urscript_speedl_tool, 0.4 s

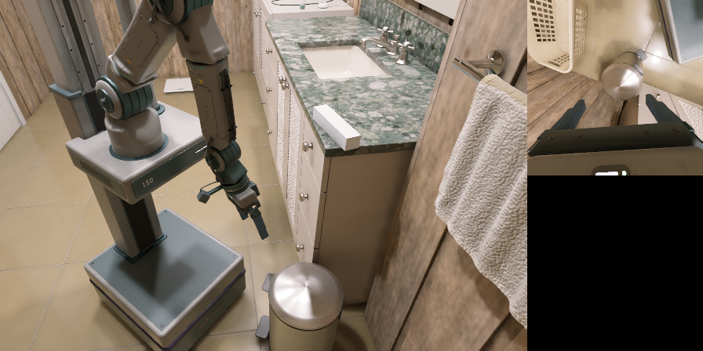R -37 687 656, 30 94 -14, -47 27 84, 110. Camera 1386, -1 62 78, 100 1 0

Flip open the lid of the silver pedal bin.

speedl(in_tool([-0.012, 0.087, 0.225, 0.20, -0.11, -0.58]), a=5)
rq_move(0)
